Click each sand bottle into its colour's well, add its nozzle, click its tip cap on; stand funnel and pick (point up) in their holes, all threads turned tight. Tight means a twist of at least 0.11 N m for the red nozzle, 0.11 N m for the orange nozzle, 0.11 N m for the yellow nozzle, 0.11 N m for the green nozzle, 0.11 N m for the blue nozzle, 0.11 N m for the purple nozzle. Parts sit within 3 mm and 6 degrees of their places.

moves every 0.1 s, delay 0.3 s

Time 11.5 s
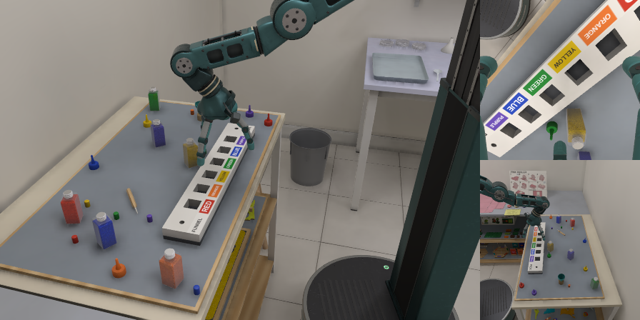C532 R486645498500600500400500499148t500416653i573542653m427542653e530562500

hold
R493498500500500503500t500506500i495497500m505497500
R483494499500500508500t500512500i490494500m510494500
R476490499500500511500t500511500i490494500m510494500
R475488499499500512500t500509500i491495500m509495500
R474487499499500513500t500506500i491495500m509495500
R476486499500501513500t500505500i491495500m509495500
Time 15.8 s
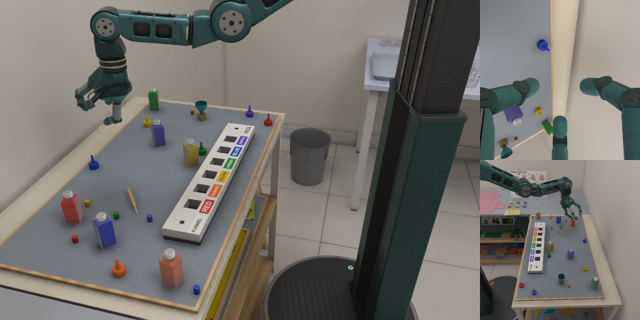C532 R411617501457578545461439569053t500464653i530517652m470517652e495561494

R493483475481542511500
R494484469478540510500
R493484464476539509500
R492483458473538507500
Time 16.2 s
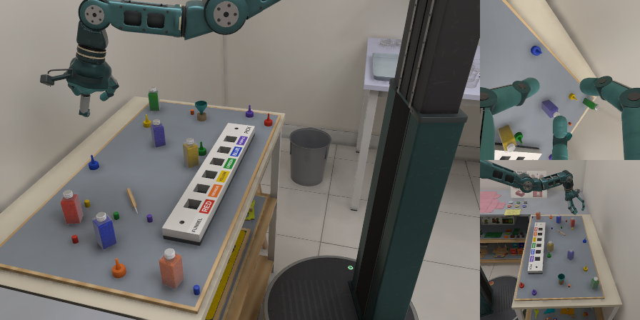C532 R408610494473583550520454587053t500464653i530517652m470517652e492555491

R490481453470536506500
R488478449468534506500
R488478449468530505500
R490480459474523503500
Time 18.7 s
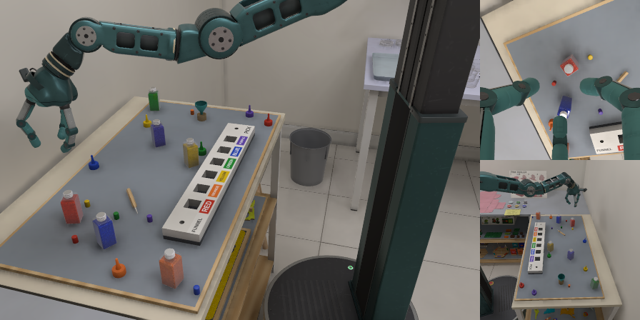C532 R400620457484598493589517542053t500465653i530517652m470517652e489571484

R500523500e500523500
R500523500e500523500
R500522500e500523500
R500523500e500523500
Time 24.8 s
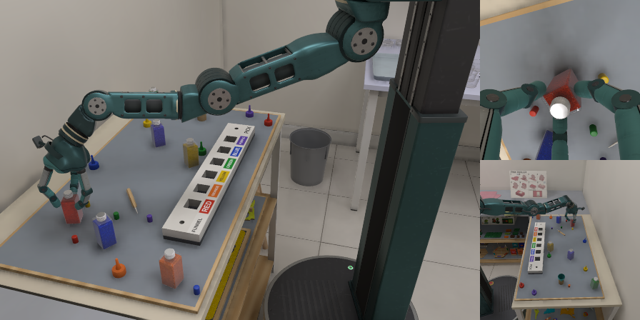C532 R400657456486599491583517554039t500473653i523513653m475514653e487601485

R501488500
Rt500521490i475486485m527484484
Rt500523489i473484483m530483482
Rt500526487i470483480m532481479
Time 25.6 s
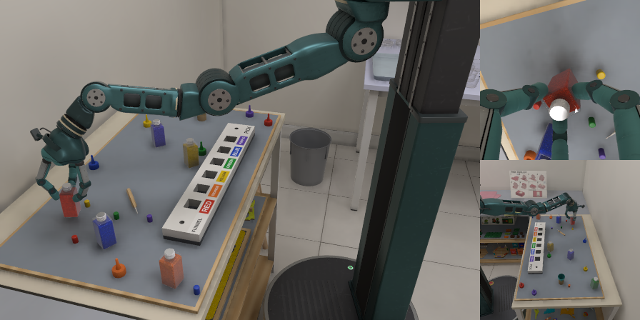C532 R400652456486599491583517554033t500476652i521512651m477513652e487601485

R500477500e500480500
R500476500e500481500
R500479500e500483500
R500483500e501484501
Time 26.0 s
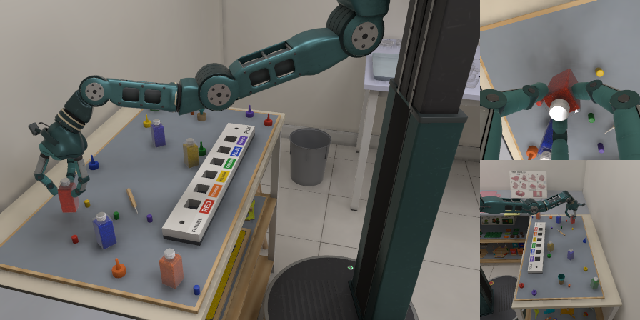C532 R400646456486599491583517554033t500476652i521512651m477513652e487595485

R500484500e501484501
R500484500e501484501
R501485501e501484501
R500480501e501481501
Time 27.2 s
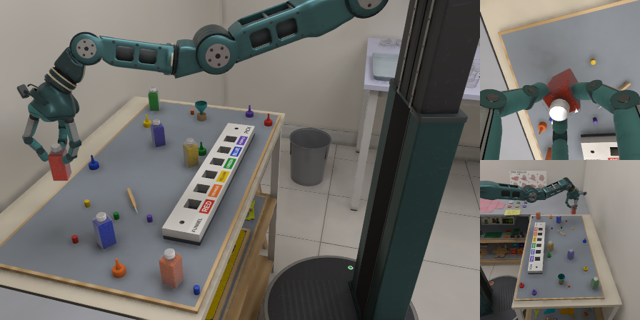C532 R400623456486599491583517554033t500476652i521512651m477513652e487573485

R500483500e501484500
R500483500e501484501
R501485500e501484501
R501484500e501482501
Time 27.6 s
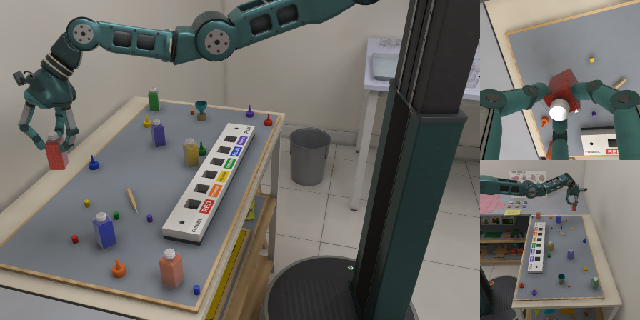C532 R399616456486599491583517554033t500476652i521512651m477513652e487567485

R500485500e501481501
R500489500i470484481m532480478e500485501
Re500492501
hold
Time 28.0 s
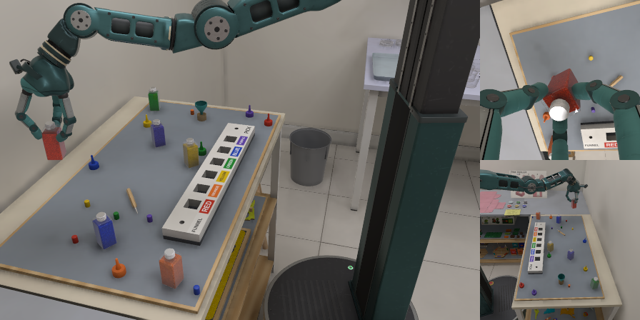C532 R400609456485599491583517554033t500476652i521512651m477513652e487559485

hold
hold
hold
R506504501500497499500i470484481m532480478
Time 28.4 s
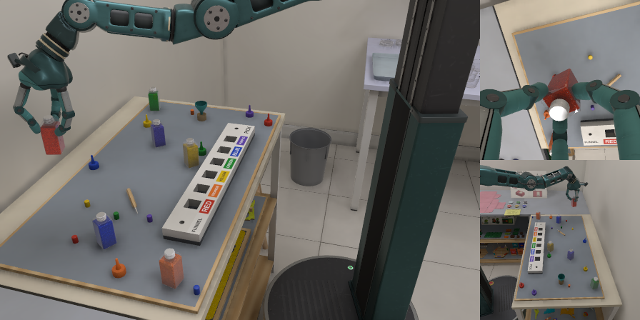C532 R400608456486599491583517554033t500476652i521512651m477513652e487557485

R513512501501493498500i470484481m532480478
R524523502502488496500i470484481m532480478
R533529502502484495500i470484481m532480478
R540532503502481494500i470484481m532480478
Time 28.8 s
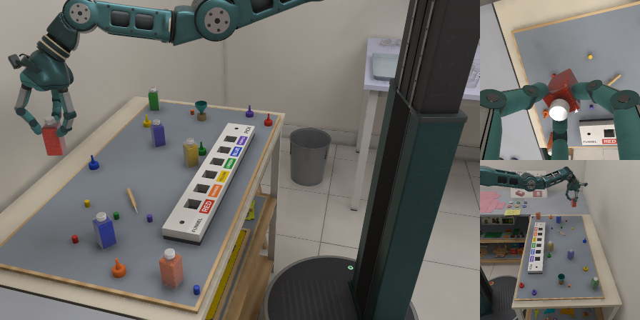C532 R403611456488599491579515559033t500476652i521512651m477513652e488560485

R542531503501479495500i470484481m532480478
R544529503501478496500i470484481m532480478
R546527504500477497500i470484481m532480478
R547524504499476497500i470484481m532480478
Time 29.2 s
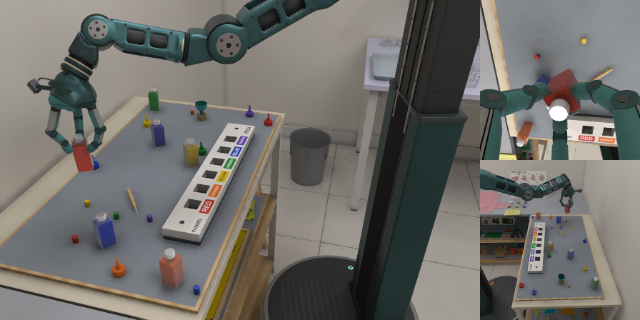C532 R417623457496600492564509576033t500476652i521512651m477513652e495575488

R548522504499476498500i470484481m532480478
R549519504498475499500i470484481m532480478
R550518504497475500500i470484481m532480478
R550515504496475501500i470484481m532480478
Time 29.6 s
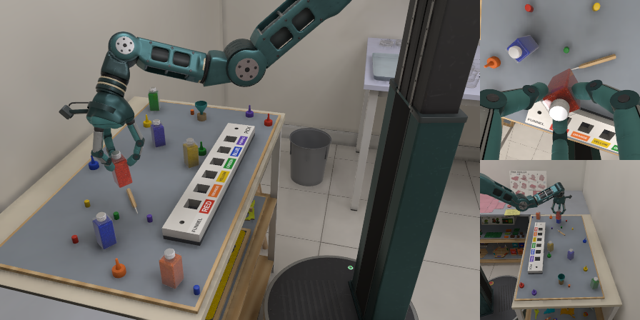C532 R437633459502600491535508593033t500476652i521512651m477513652e506589492

R551514504496475502500i470484481m532480478
R551511504495474502500i470484481m532480478
R548510504495476502500i470484481m532480478
R533512503497484502500i470484481m532480478
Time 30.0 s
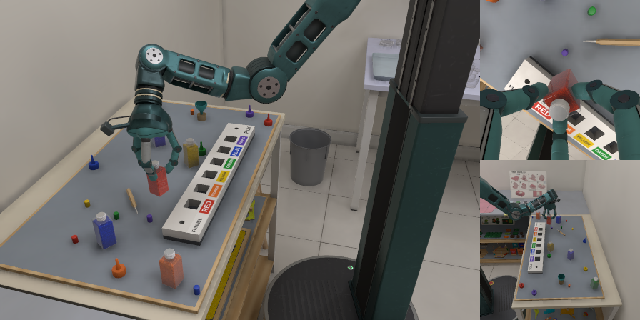C532 R458640460503599487500513599033t500476652i521512651m477513652e519601495

R517514501498492501500i470484481m532480478
R505509500i470484481m532480478
Ri470485481m532480478
R499500500501500499500i470485481m532480478
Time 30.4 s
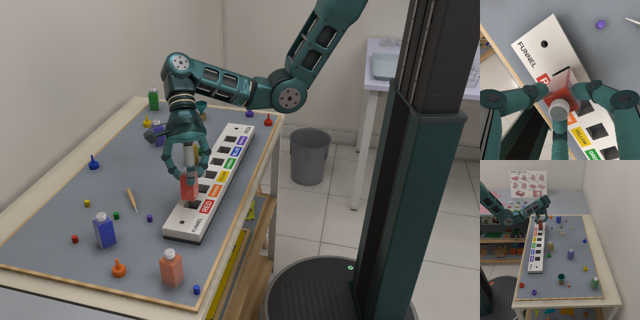C532 R472645461503598483475517595033t500476652i521512651m477513652e529607497

Ri470485481m532479478
Ri470485481m532479478
Ri470485481m532479478
R499502500502501499500i470485481m532479478
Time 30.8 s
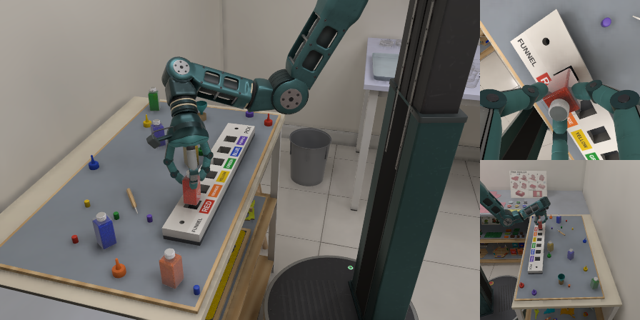C532 R472646461504599483475517595033t500475652i521512651m477513652e529606497

R498504499503501499500i470485481m532479478
R498504499i470485481m532479478
R499503500501500500500i470485481m532479478
R500506500i470485481m532479478
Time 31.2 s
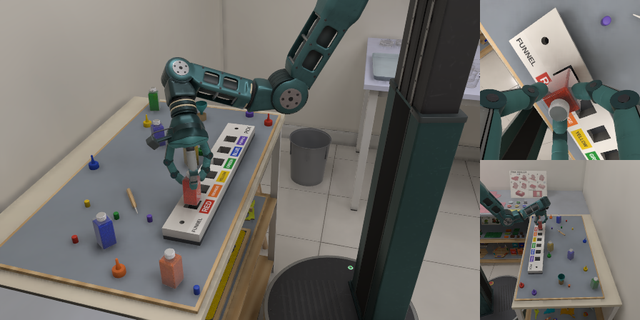C532 R472647461505599486476515596033t500475652i521512651m477513652e528606496

R501509500i470485481m532479478
R501507500i470485481m532479478
Ri470485481m532479478
Ri470485481m532479477
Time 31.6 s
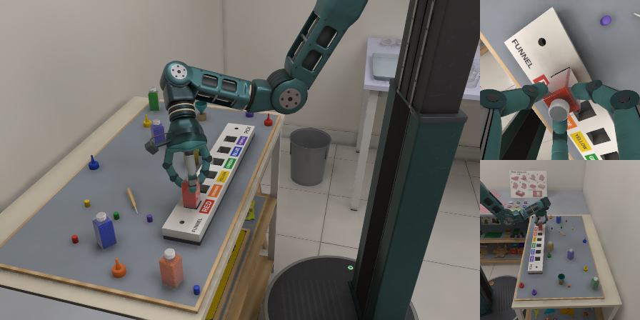C532 R472650461505599487476514596033t500475652i521512651m477513652e529606496

Ri470485481m532479477
R500500500i470485481m532479477
R500506500t499526487i470485481m532479477
R500513500t499526487i470485481m532479477
R500515500t499526487i470485481m532479477
R500513500t499526487i470485481m532479477
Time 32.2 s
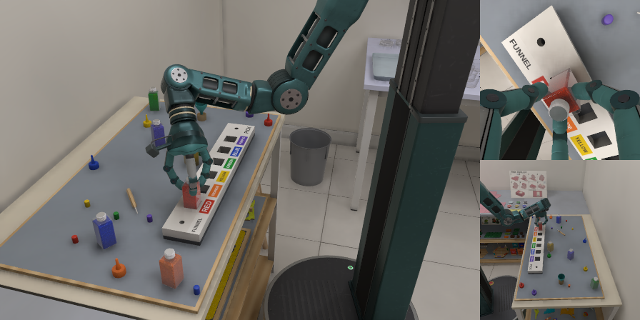C532 R472651461505599486476514596033t500475652i521512651m477513652e529606496

R501513501t499526487i471485482m531479478
R500517501t499525487i471486483m531479479
R500517500t500526487i471483481m532482481
R500514500
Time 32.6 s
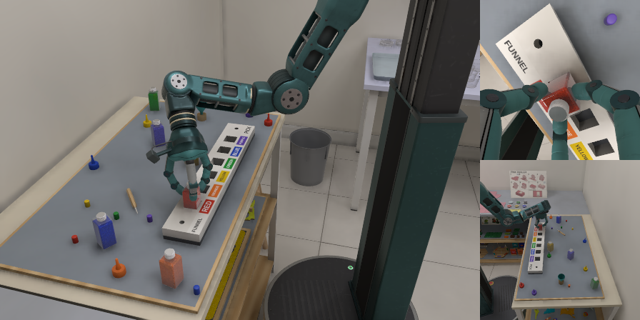C532 R472654461505599486475515596033t500475652i520512651m477513651e529606496

R500505500
R500497500
R500496500
hold
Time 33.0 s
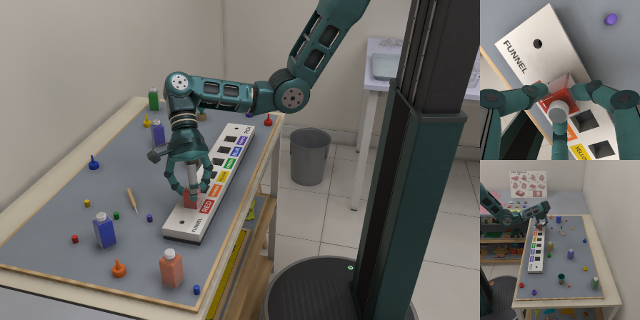C532 R472655461505599486475515596033t500475651i520511650m477513651e529606496

hold
Rt500520491i477487487m525485486
R500497500t500507498i492495497m509495497
R500488500t500499500i500500499m499500500
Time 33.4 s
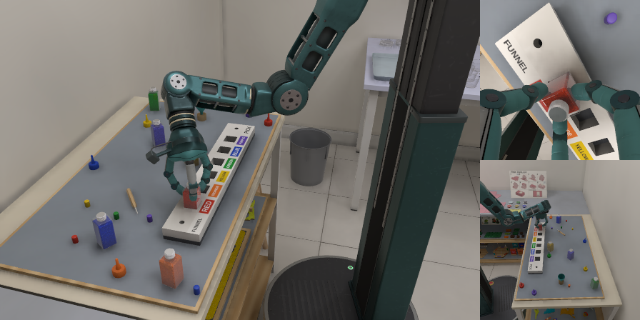C532 R472654461506599487476514596033t500475652i520512651m477513652e529607496

R498476499500501500500i501500500
R487464494500504500500t500499499i501501499m499501499
R474461487500508499500t500498500i502501500m499500499
R458471479501514498500t500492500i507504501m494503500
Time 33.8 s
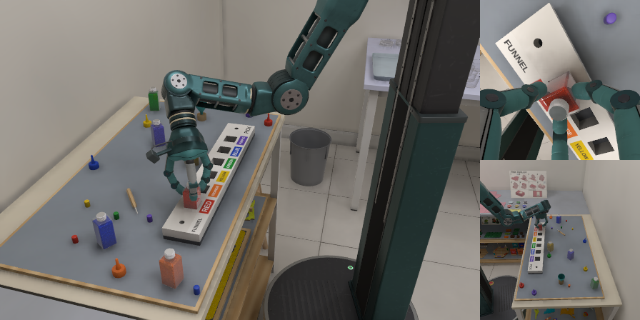C532 R471650461505599487476514596037t500474652i521512651m474515653e528606496

R446482473502518498500i508505501
R441487470502520499500t500494500i507504501
R441486468502520501500
R444484468502520502500
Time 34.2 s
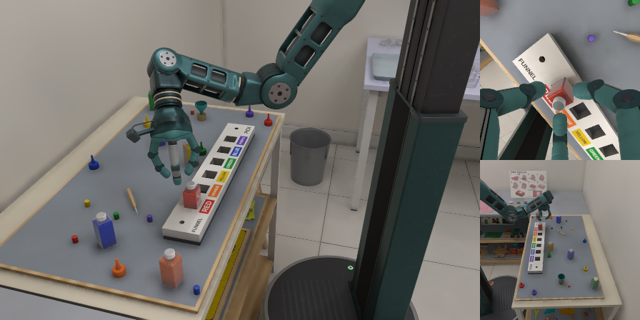C532 R456637453505599487494513599047t500468652i526515652m471517652e515597491

R448482470503520503500
R459485476503516504500
R473489484502510504500
R487495493501505502500
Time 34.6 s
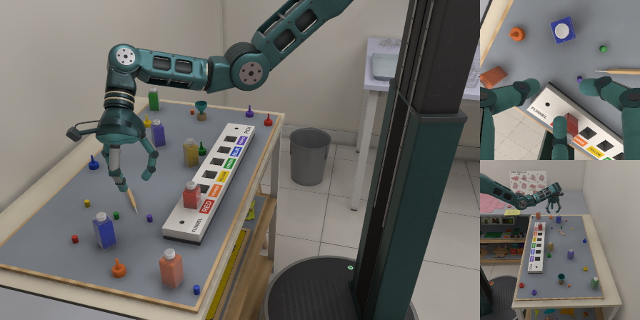C532 R435632442502599489518510598053t500465652i530517652m470518652e499578482

R496498499500502501500
R500501501
hold
hold
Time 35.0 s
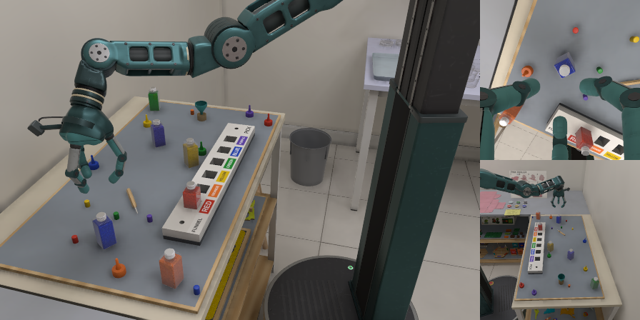C532 R425628436498600492530508595053t500465652i530517652m470518652e495570478

hold
hold
R500502500
R500508500e501509500
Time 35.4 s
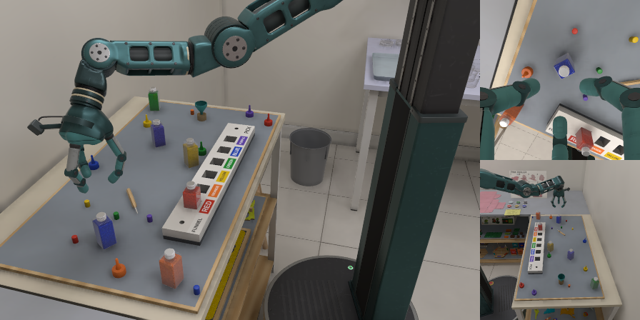C532 R425628436497600492531509595053t500465652i530517652m470518652e495571478

R500516500e501519500
R500525500e501525500
R499528500e500524500
R500529500e500524500
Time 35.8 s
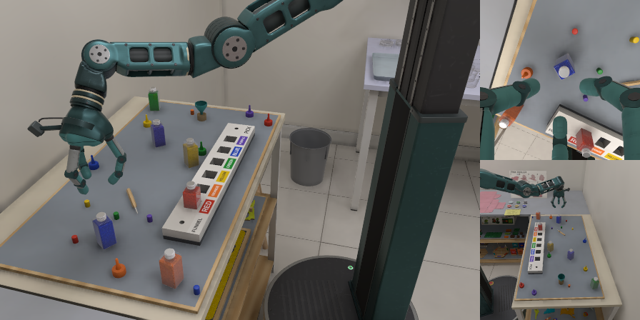C532 R425630436497600492531509595053t500465652i530517652m470518652e495574478

R500526500e501524500
R501522500e501524500
R500515500e501523500
Re501512500
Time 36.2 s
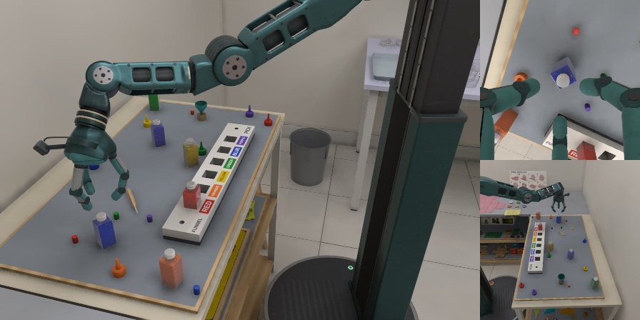C532 R425643436497600492531509595053t500465652i530517652m470518652e495584478

hold
hold
hold
hold
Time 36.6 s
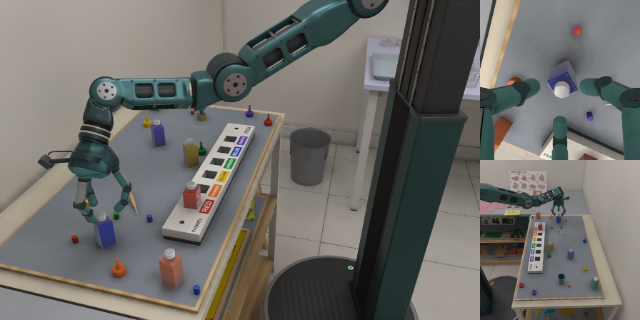C532 R425647436497600492530509595053t500465652i530517652m470518652e495590478

R500515499500501500500t500501500i499499500m502499500
R499528498500502500500t500506499i492496498m508495498
R500527499t500501500i499500500m501499500
R499515500t500507498i491495497m509495497
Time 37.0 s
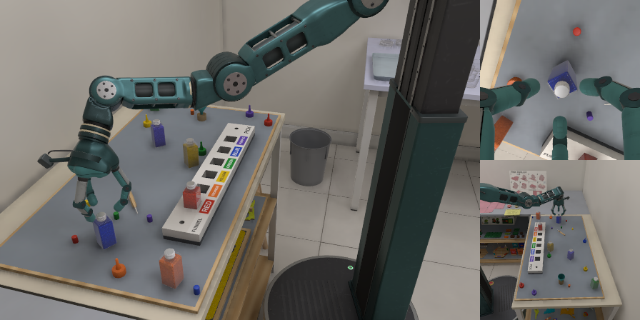C532 R425647436497600492531509595053t500465652i530517652m470518652e495589478

R500506500t500498501i503502501m497502501
hold
Rm495503502
hold
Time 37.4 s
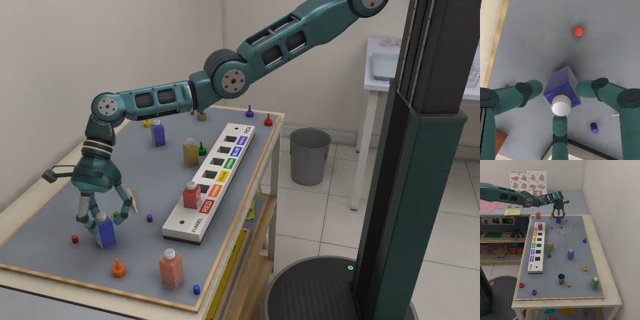C532 R425656436497600492532509594040t500470651i524514651m476514651e494587478

Rt500502500i498499500m502499500
R499501500t500505500i496498500m504498500
Rm504497500
Rt500505500i497498500m504498500
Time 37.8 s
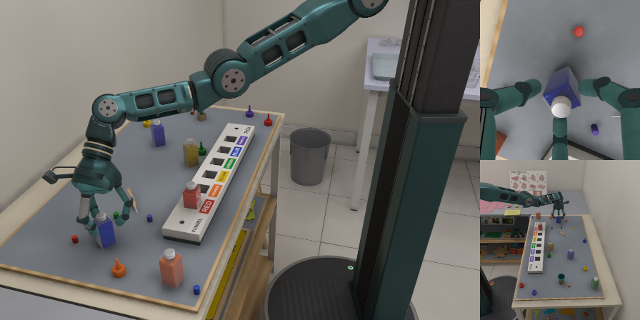C532 R425657436497600492532509594049t500467652i528516652m471517652e494587478

Rt500505500i496498500m504498500
Rt500501500m504497500
Rt500499500i499500501m500500499
R501495500t500511496i489493495m513493494
R501486500t500522491i477487488m524486487
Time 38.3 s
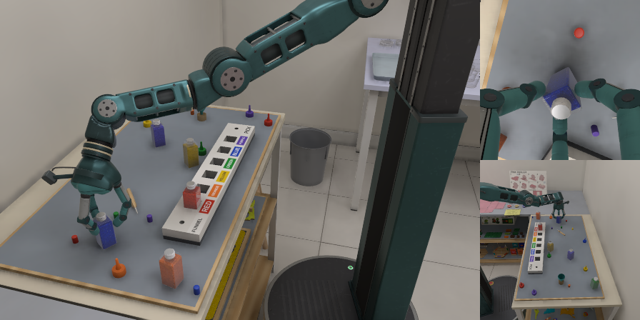C532 R425657436497600492532509594039t500472653i524514652m476514653e493586478

R499468499t500528486i469482479m532481480
R497453500
R497450512499503500500i471483481
R498457528499506500500i472484482
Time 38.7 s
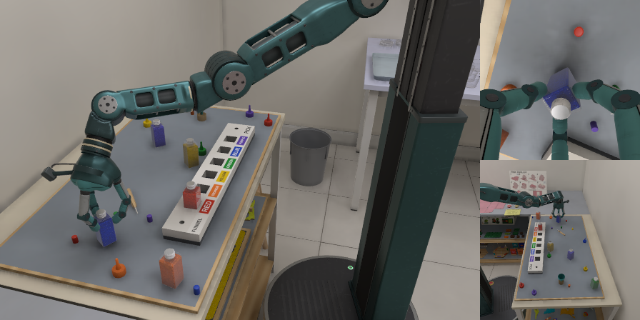C532 R425651436497600492532509594033t500475652i521512651m478513652e495589478

R500472545499509500500
R501483554500511500500
R505491558500513499500
R509493557500513500500
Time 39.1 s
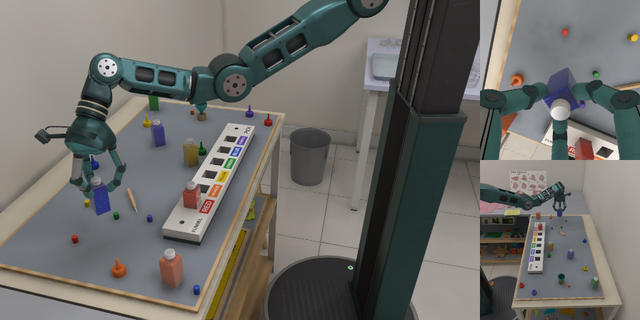C532 R424633445496599491539510592033t500475652i521512651m478513651e495593483

R515496556500513500500
R518497555500513500500
R522498554500513500500
R525499552500513500500
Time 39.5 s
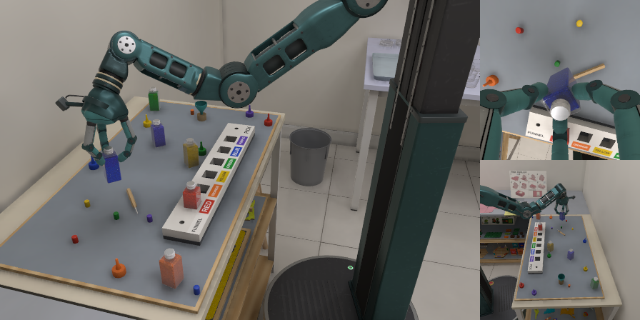C532 R429630472494599491557511581033t500475652i521512651m478513651e500603495

R529500550500514500500
R532499548500514500500
R537499545500514500500
R540500542501514500500
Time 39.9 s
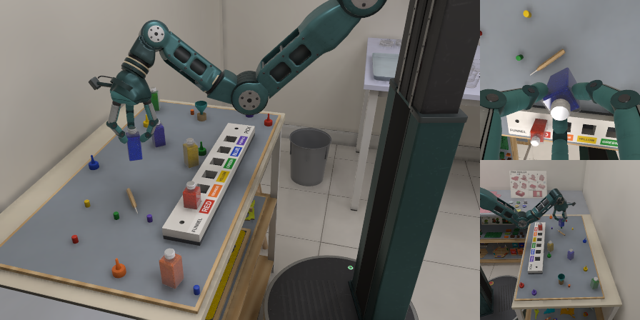C532 R438630491492599492570512571033t500475652i521512651m478513651e509612505

R543501539501514500500
R545501536500514500500
R548501532500515499500
R551502528501515499500m530481481
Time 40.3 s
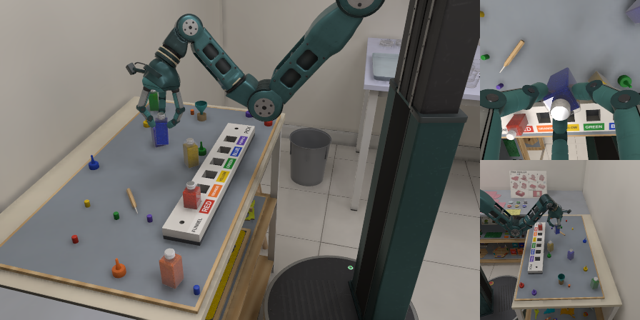C532 R454630509489599494583512555033t500475652i521512651m478513651e521621512

R553505523501515499500m530481481
R552509519500514499500m530481481
R543522512500511498500m530481481
R530534506501507497500m530481481
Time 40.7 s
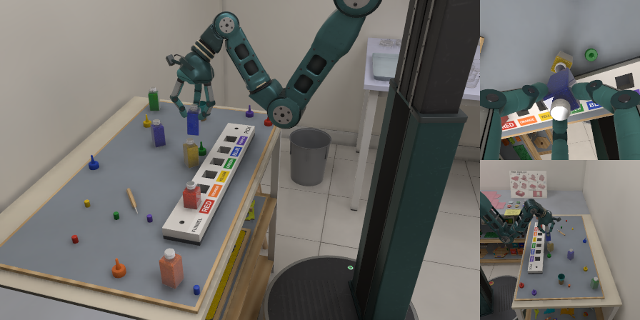C532 R474631521488599496592512536033t500475652i521512651m478513652e536628514

R516535502501503497500m530481481
R506527501m530481481
R501515500m530481481
Rm530481481
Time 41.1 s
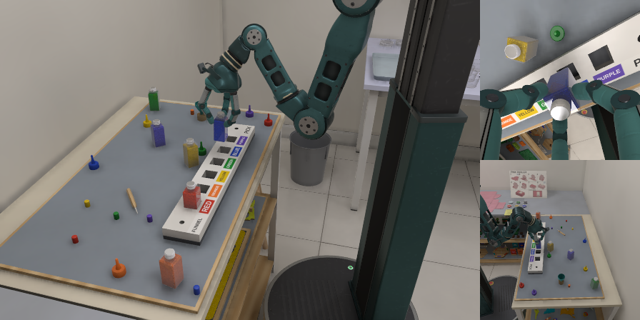C532 R488642524491600498596510525033t500475652i520512651m478513652e553633509

Rm530481480
Rm530480480
Rm530480480
R499501501500499499500m530480480
R499502502499499499500m530480480
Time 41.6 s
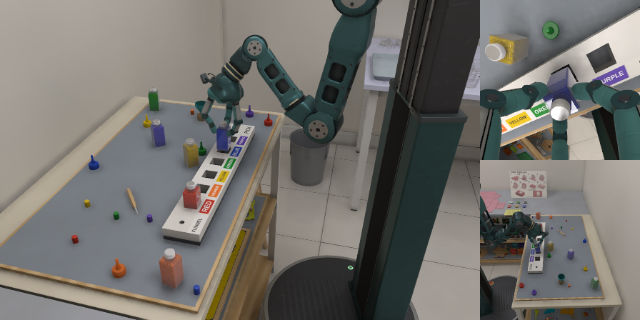C532 R489646524491600498596509525033t500475652i520512651m478513652e555633507

R499503502499499499500m530480480
R500503501m530480480
R500506500m530480480
R501509500m530480480
R500507500m530480480
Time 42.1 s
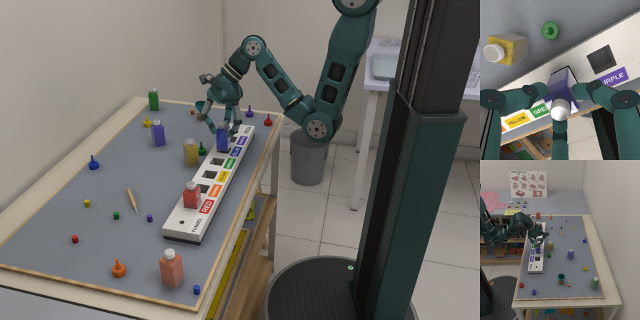C532 R488647525492600497596508527033t500475652i520512651m478513652e555633508

Rm530480480
Rm530480480
Rm530480480
R500501500m530480480
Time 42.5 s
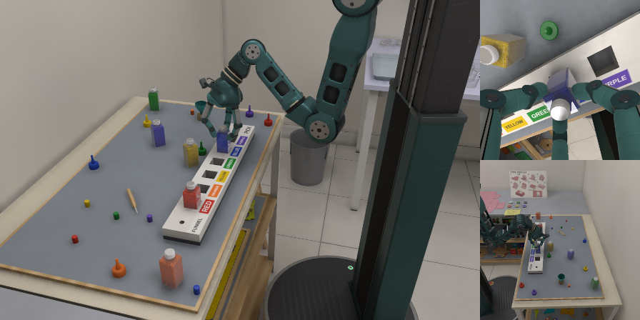C532 R488650525493600497596508527033t500475652i520512651m478513652e556634507

R500507499m530479480
R500513499m529479480
R500514499m529479480
R500512500m529479480
R501514500m529479481
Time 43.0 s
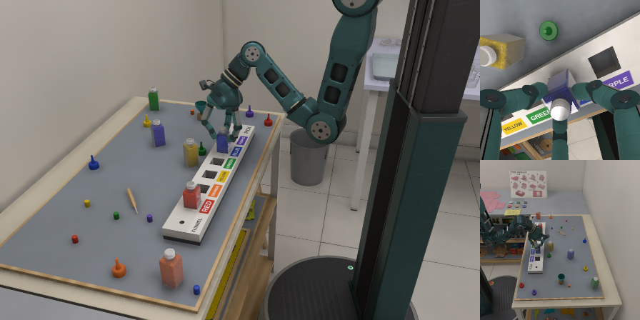C532 R488653524493600497596508527033t500475652i520512651m478513652e558634506

R500517500
R500517500
R500515500
R499506500
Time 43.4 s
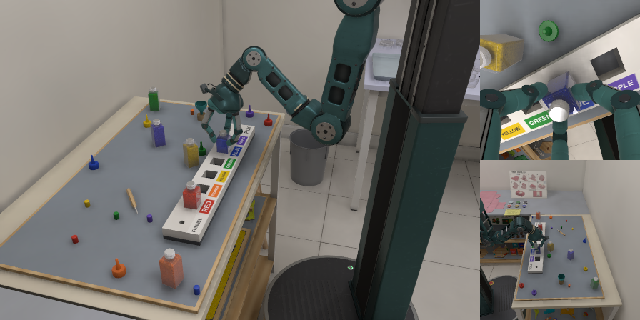C532 R488654524491600497596510527033t500475651i520512650m478513651e560634505

R499497499
R499496499
hold
hold
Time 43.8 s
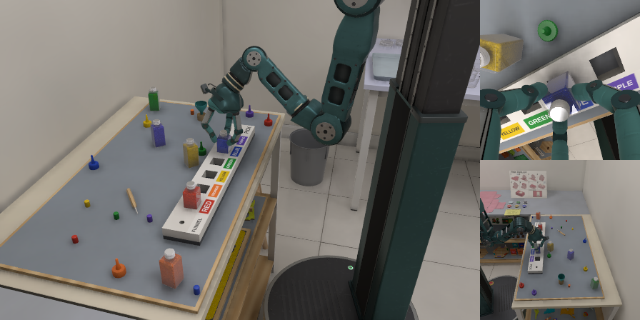C532 R488654525492600497596508527033t500475651i520512650m478513651e559634506

hold
R500498500t500513495i485491493m517490492
R500497500t500501500i499500500m501500500
R499489500t500499500i501500500m499500500
